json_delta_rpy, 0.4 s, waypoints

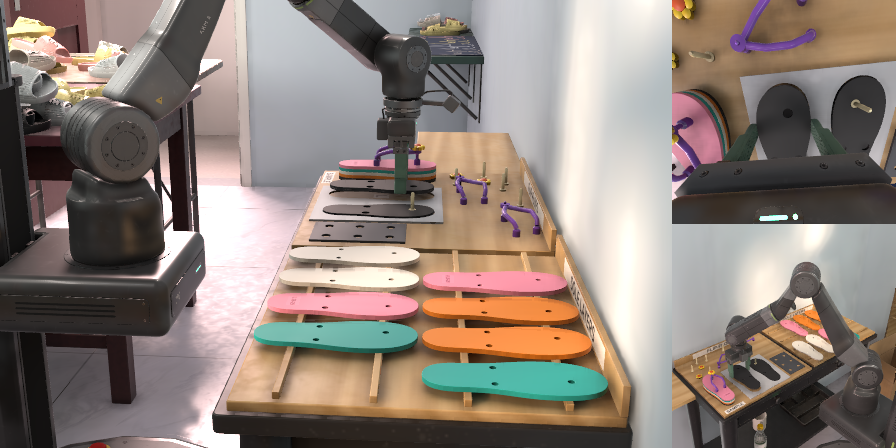R 497 293 42, -1 0 -100, -1 -100 0, 75. Base. Camera 531 -1320 459, -9 95 -30, 100 9 -1

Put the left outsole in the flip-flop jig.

{"arm": {"position": {"x": -0.2, "y": -1.5, "z": -2.9}, "rotation": {"roll": 0.1, "pitch": -0.1, "yaw": 0.0}, "grip": 0.63}, "base": {"forward": 0.0, "left": -0.1, "turn_left": 0.0}}
